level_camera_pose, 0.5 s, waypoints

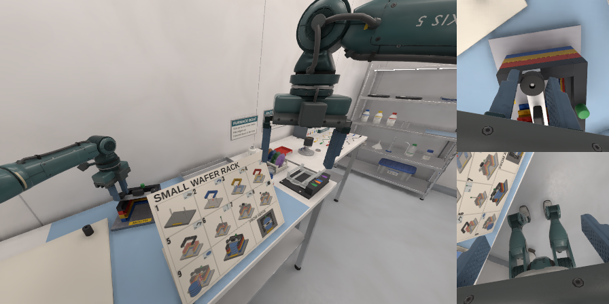R 136 146 271, 0 100 0, 98 0 -21, 110. L -419 407 463, 0 100 0, 13 0 99, 33. Base. Camera 522, 0 44 90, 100 0 0
R534536318500600500598500479110 L395602366500600500513500599033 B500500500

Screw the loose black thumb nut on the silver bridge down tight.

L395602366500600500416500554033
